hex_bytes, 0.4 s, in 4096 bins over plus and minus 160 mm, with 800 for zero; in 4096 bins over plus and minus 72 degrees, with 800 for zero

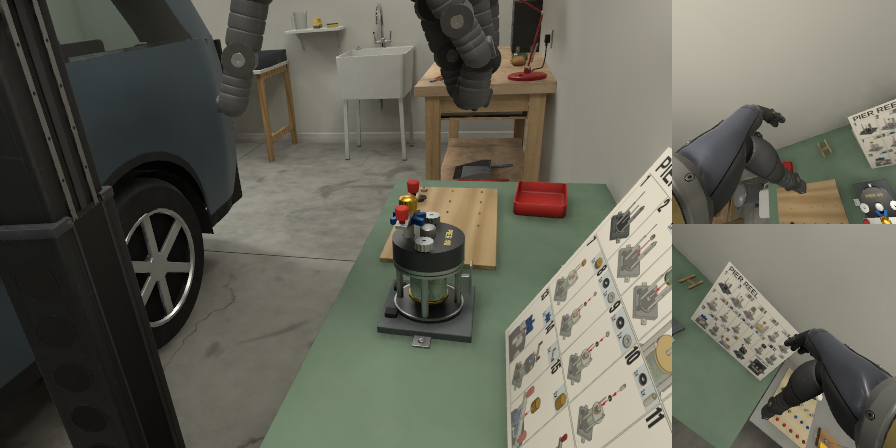R 1 41 257, 0 100 0, 100 0 -8, 96, tips 15 -12 123, 21 106 124, 4 106 125, -13 107 122, -28 104 102. L 257 -86 653, 0 100 0, -100 0 8, 96, tips 15 11 124, 23 -103 125, 6 -104 125, -10 -40 67, -21 -39 63. Base. Camera 1288, -3 42 91, 100 8 0

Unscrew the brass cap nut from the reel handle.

8017FC7FE80080080000080080080080080080080080080080080080080080080080080080080080080064D8007318047FC8C58017FF8C0800800800800800800800800800800
